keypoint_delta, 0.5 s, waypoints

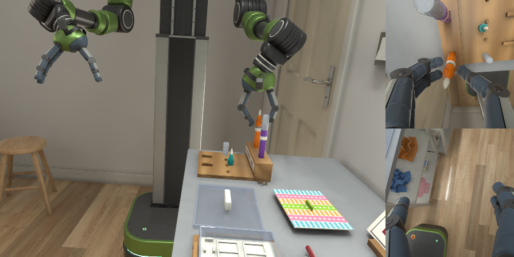R -328 107 814, 14 83 -54, -98 3 -20, 126, tips 0 -75 146, 12 74 147, -12 74 147. L 199 202 819, 11 99 -3, -95 11 27, 22, tips 0 20 145, 12 -19 147, -12 -19 146. Base. Camera 330, 2 28 96, 100 -6 0

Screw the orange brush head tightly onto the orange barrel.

R500500500 L501500493492499488500499541t500500500i500499500m500500500 B500500500
